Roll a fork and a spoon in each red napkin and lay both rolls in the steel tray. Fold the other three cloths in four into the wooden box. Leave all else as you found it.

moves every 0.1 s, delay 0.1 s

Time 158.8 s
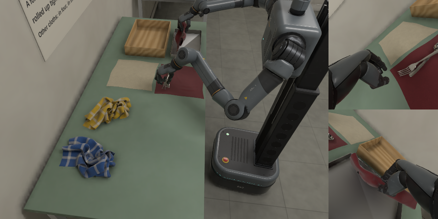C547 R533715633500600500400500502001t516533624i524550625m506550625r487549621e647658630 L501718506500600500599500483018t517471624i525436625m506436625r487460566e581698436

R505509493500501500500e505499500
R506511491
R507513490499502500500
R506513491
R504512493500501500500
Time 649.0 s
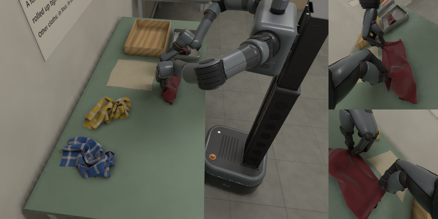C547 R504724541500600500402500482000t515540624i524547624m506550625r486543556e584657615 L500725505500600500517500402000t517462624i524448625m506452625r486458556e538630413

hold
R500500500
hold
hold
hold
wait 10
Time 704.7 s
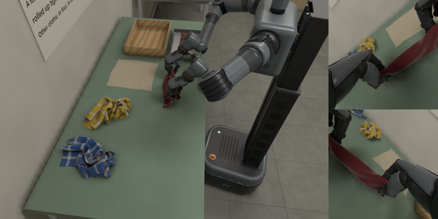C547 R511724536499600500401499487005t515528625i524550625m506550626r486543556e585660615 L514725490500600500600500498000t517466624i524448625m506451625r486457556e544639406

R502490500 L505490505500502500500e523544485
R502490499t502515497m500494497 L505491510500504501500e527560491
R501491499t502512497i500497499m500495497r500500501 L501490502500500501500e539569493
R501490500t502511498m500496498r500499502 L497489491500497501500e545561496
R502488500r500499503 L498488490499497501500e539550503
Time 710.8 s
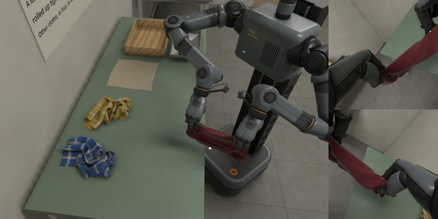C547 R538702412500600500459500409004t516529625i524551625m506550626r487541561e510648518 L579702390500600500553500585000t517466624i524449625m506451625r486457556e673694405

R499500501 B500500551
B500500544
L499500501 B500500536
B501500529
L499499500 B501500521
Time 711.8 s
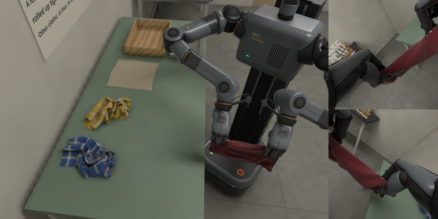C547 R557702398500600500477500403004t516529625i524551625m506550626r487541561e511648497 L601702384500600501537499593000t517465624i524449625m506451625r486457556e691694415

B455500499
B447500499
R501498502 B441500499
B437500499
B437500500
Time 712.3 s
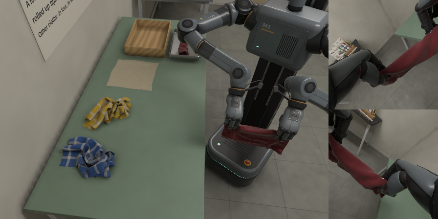C547 R575702419500600500476500403004t516529625i524551625m506550626r487541561e527648516 L619702405500600500537500593000t517465624i524449625m506451625r486457556e707694433

B441500500
B447500500
B455500500
B465500500
B478500500
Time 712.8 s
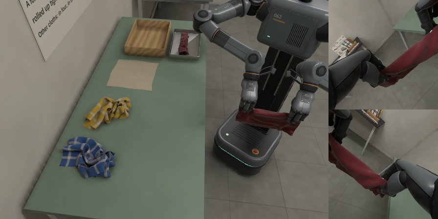C547 R594701441500600499476499403004t516529625i524551625m506550626r487541561e547648539 L638701427500600500537500593000t517465624i524449625m506451625r486457556e727694456

B491500499
B499500496
B501500491
B500500483
B500500475
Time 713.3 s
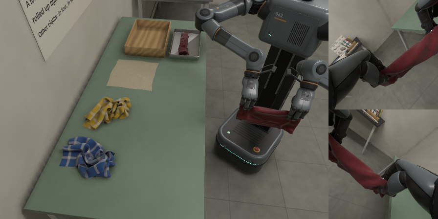C547 R593702445500600500474500403004t516529625i524551625m506550626r487541561e550648547 L637702430500600500540500592000t517465624i524449625m506451625r486457556e728694459

R501498503 L500498503 B500500467
B500500461
R498501500 B500500455
L499500500500501500500 B500500450
B500500444
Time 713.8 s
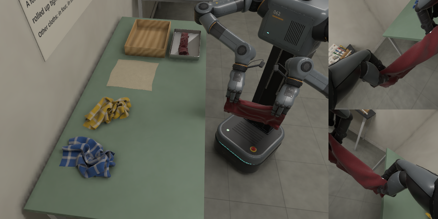C547 R578702459500600500459500409004t516529625i524551625m506550626r487541561e551648566 L619702437500600500554500584000t517465624i524449625m506451625r486457556e713694452

B500500439
R500499501500501500500 B500500434
B500500430
B500500426
R500499501 L500500501 B500500422
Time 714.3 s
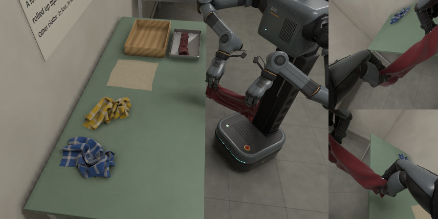C547 R558702486500600500437500422004t516529625i524551625m506550626r487541561e559648596 L592702454500600500573500568000t517465624i524449625m506451625r486457556e687694445

B500500419
B500500417
B500500416
R500500500 B500500415
L500499500 B500500414
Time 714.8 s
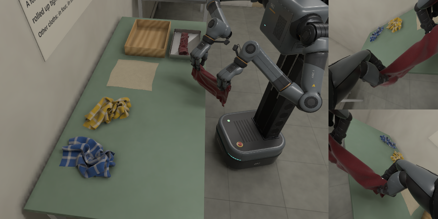C547 R544702524500600500416500445004t516529625i524551625m506550626r487541561e578648629 L567702484500600500590500543000t517465624i524449625m506451625r486457556e654694446

B500500415
B500500416
B500500418
B500500420
B500500423
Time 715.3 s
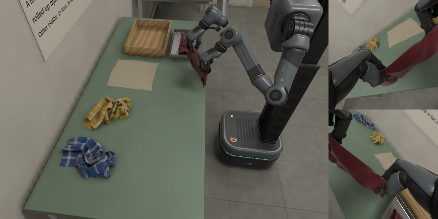C547 R542702562500600500404500471004t516529625i524551625m506550626r487541561e600648650 L552702516500600500599500516000t517465624i524449625m506451625r486457556e628694454

B500500426
B500500430
B500500435
L500500499 B500500441
B500500446
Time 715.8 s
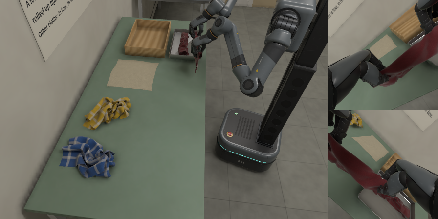C547 R549702596500600500400500497004t516529625i524551625m506550626r487541561e630648666 L547702549500600500599500489000t517465624i524449625m506451625r486457556e604694469

B500500452
R500500499 B500500458
L501500499 B500500464
B500500471
R500499499 B500500478
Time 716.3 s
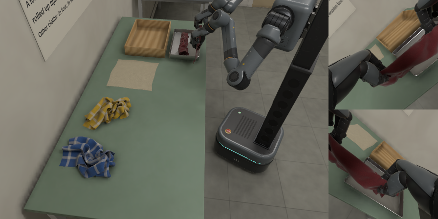C547 R559702616500600500401500514004t516529625i524551625m506550626r487541561e653648672 L549702571500600500596500472000t517465624i524449625m506451625r486457556e590694484

L500499499 B500500485
R499499499500499500500 B500500492
L500500499
hold
hold
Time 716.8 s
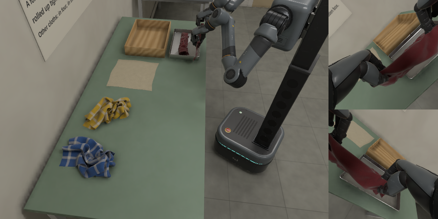C547 R560702619500600500401500516004t516529625i524551625m506550626r487541561e656648673 L550702574500600500595500469000t517465624i524449625m506451625r486457556e588694487

hold
hold
R502500503 L503500503
R504500506500499500500 L505500506
R507500511 L508500510500499500500
R509500513500499500500 L511500513500498500500
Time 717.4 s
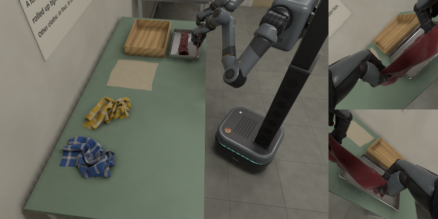C547 R561702621500600500401500515004t516529625i524551625m506550626r487541561e658648673 L551702576500600500595500470000t517465624i524449625m506451625r486457556e587694488

R510500515500499500500 L512500514
R510500515500499500500 L512500515500499500500
R510500514500499500500 L512500514500499500500
R510500515500499500500 L512500514500499500500
R510500515500498500500 L512501514500499499500
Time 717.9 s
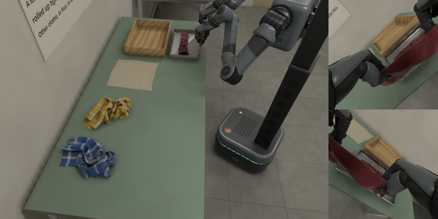C547 R567702630499600500401499513004t516529625i524551625m506550626r487541561e668647677 L558702584500600500596500473000t517465624i524449625m506451625r486457556e585697498

R509501515 L512500514500499499500
R509501514500499500500 L511500514500499500500
R509500514500499500500e515492504 L511501514500498500500
R509501514500498500500 L511502514
R509502515 L511502513500499500500
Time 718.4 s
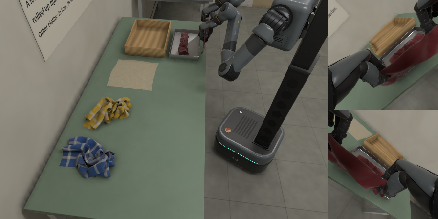C547 R572702638499600500400499510004t516529625i524551625m506550626r487541561e676644679 L564703592500600500597500475000t517465624i524449625m506451625r486457556e584698507

R508504515500499499500 L510504514500499500500
R507506515500499499500 L509505515
R506507515500499500500 L508507514500499500500
R506506515500499500500 L508506514501498500500
R507506515500498500500 L509506514
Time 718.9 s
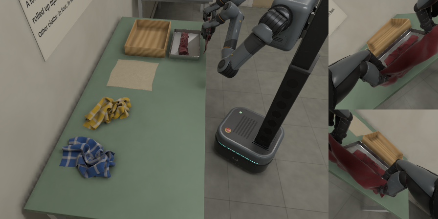C547 R575705645500600500400500508004t516529625i524551625m506550626r487541561e681643680 L568705599500600500597500477000t517465624i524449625m506451625r486457556e585700513

R507506514 L509507514500499500500e512508516
R506508512 L507508512500499500500e513509513
R504510509500499500500 L506511509500499500500
R502514505 L503514505
R500516502 L501516501
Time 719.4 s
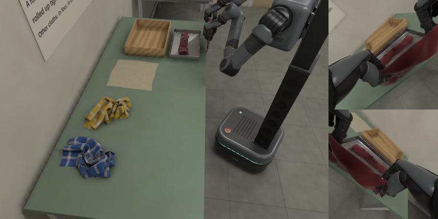C547 R578710652500600500400500506004t516529625i524551625m506550626r487541561e686643681 L572710606500600500598500479000t517465624i524449625m506451625r486457556e589703520

R498516500 L498516499
R495514500 L496514499
R491511500 L491510501
R487506501 L486507502
R484504502e484503498 L483505501
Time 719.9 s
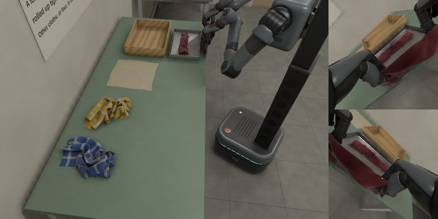C547 R575718652500600500400500505004t516529625i524551625m506550626r487541561e682648680 L569718606500600500598500479000t517465624i524449625m506451625r486457556e590703517

R482504502e484502498 L483504501
R482504501e483504497 L483503501
R483503501t502511497e485504497 L483504501
R483504502 L483504502
R483505501r500500499 L482504501
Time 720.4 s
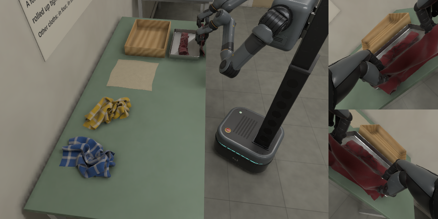C547 R565720653500600500400500505004t516529625i524551625m506550626r487541561e673650678 L559720607500600500598500479000t517465624i524449625m506451625r486457556e587701516

R483504501 L482504501
R484504501 L484505501
R487504501 L487504501
R491503501 L491503501
R495501501r500500501 L496501501
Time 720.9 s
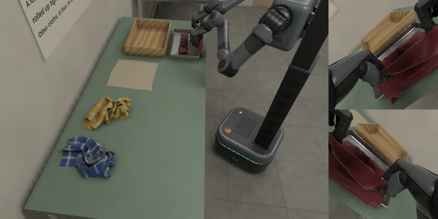C547 R557722653500600500400500505004t516529625i524551625m506550626r487541560e666652676 L551723607500600500598500479000t517465624i524449625m506451625r486457556e585700516

hold
L500499499
hold
hold
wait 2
L501500499
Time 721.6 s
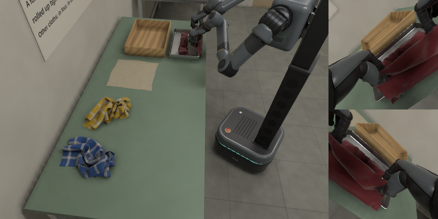C547 R557723654500600500400500505004t516529625i524551625m506550626r487541561e666653676 L551723607500600500598500479000t517465624i524449625m506451625r486457556e585700516

hold
hold
hold
R499501500 L498501500
R496502500 L496502500
R494504500 L494504500
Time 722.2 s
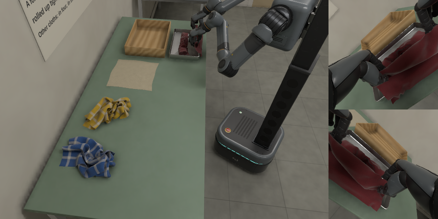C547 R556723654500600500400500505004t516529625i524551625m506550626r487541561e665653675 L550723607500600500598500479000t517465624i524449625m506451625r486457556e585700515

R492504501 L492505500
R492505501 L491505501
R492505501 L492504501
R492505500 L492505500e495498499
R493505500 L493506500e496498498
